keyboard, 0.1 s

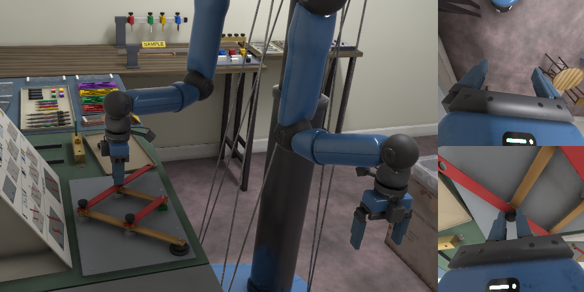R -231 735 1216, -1 100 1, 30 1 -95, 23. L 405 666 904, 0 100 0, 97 0 25, 94. Base. Camera 1604, 3 45 89, 100 -7 0

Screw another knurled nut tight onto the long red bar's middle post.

R> w1 e12 x10
